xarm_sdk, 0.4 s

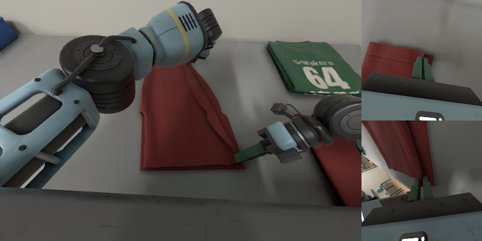R 338 -148 29, -19 68 -71, 12 -70 -70, 8. L 756 9 32, 55 25 -80, 10 -97 -24, 3. Base. Head 3 57. Camera 216 4 388, 54 3 -84, 5 -100 0
right.set_servo_cartesian([338.4, -148.3, 29.5, -135.5, 3.0, 12.3])
right.set_gripper_position(66)
left.set_servo_cartesian([756.3, 8.7, 32.3, -163.3, -33.9, -3.5])
left.set_gripper_position(24)
base.move(0.0, 0.0, 0.0)
head.move(2.9, 57.3)

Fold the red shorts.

right.set_servo_cartesian([338.7, -150.6, 33.8, -135.1, 2.9, 12.3])
right.set_gripper_position(154)
left.set_servo_cartesian([756.3, 8.8, 32.3, -163.3, -33.9, -3.5])
left.set_gripper_position(170)
base.move(0.0, -0.1, 0.0)
